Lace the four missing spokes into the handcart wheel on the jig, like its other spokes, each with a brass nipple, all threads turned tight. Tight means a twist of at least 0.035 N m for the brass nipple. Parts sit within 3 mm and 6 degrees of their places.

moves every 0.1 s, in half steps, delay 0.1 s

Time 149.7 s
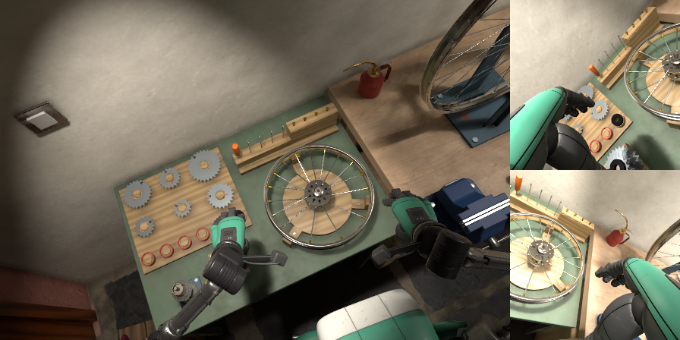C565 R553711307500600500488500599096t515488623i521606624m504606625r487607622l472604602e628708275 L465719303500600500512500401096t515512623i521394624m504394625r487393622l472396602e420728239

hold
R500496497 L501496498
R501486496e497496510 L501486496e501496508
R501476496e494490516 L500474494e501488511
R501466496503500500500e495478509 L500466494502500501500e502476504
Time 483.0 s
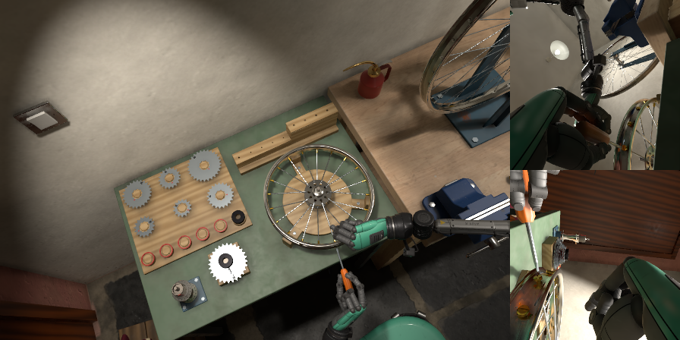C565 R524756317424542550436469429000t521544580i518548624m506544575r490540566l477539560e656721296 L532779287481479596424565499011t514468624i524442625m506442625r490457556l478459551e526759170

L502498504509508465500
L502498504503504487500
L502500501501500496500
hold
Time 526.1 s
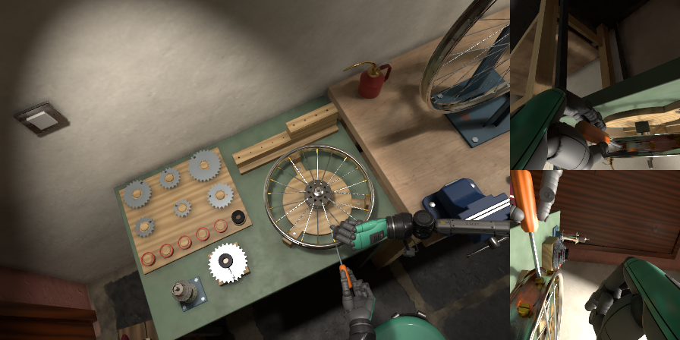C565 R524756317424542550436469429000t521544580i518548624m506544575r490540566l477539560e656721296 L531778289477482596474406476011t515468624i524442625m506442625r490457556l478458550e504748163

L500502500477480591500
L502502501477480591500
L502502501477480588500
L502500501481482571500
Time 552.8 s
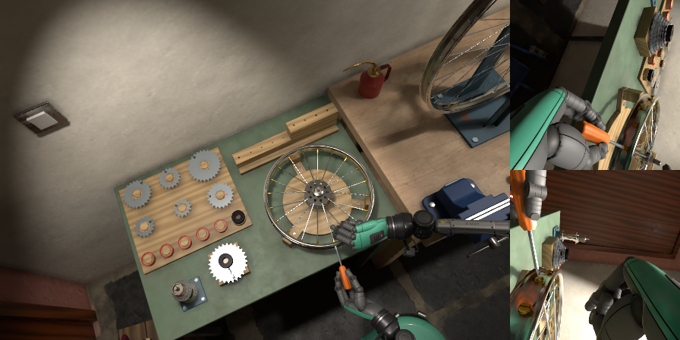C565 R524756317424542550436469429000t521544580i518548624m506544575r490540566l477539560e656721296 L531778289474483595565424504011t515468624i523441625m506443625r490457556l478458550e510752184

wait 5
L500498503
hold
L500498500
hold
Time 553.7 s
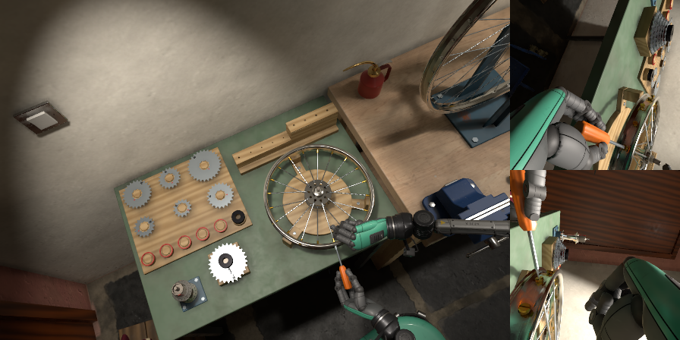C565 R524756317424542550436469429000t521544580i518548624m506544575r490540566l477539560e656721296 L531778289474483595565424504011t514468624i523441625m506443625r490457556l478458550e510752184

hold
hold
L500500497
hold
L500500500
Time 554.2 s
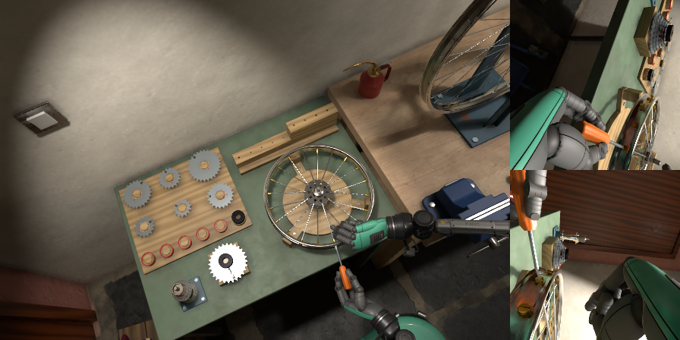C565 R524756317424542550436469429000t521544580i518548624m506544575r490540566l477539560e656721296 L531778289474483595565424504011t514468624i523441625m506443625r490457556l478458550e510752184

hold
L500498503
hold
hold
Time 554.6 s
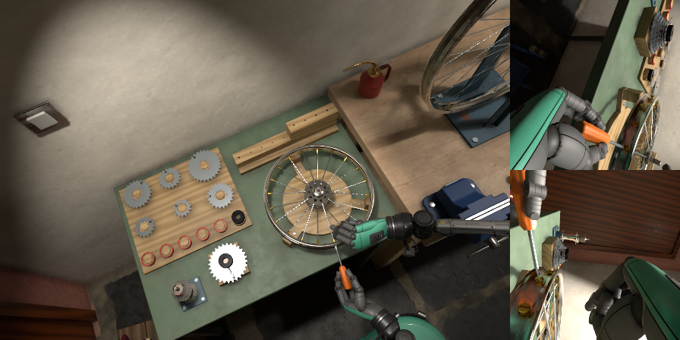C565 R524756317424542550436469429000t521544580i518548624m506544575r490540566l477539560e656721296 L531778289474483595565424504011t514468624i523441625m506443625r490457556l478458550e510752184

L500500500
hold
L499500502501500498500
L500498503501500496500
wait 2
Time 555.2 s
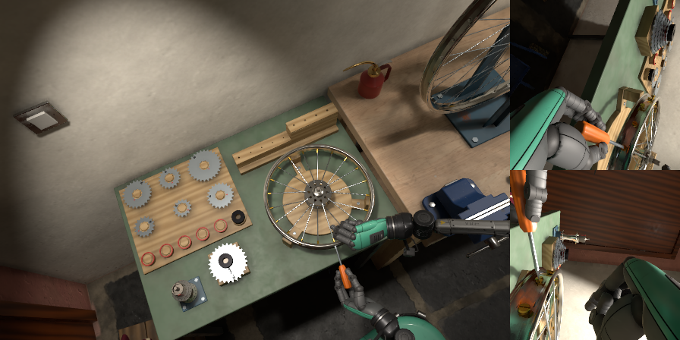C565 R524756317424542550436469429000t521544580i518548624m506544575r490540566l477539560e656721296 L531778289474483595563423504011t514468624i523441625m506443625r490457556l478458550e510752184

hold
L500500500505504485500
L500500500508506472500
L500498500509508468500
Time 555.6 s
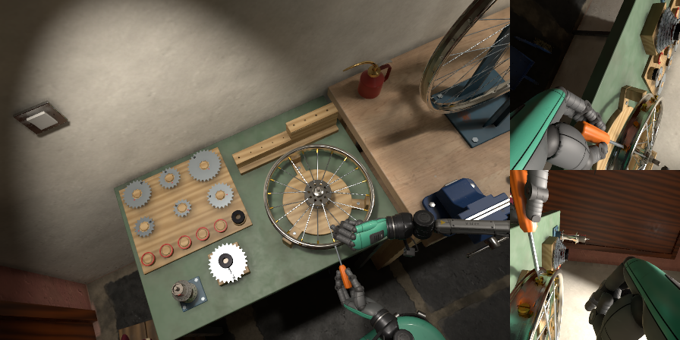C565 R524756317424542550436469429000t521544580i518548624m506544575r490540566l477539560e656721296 L531778289474483595558418501011t514468624i523441625m506443625r490457556l478458550e509752184

L500498500508506470500
L500500500504504483500
L500500500
hold
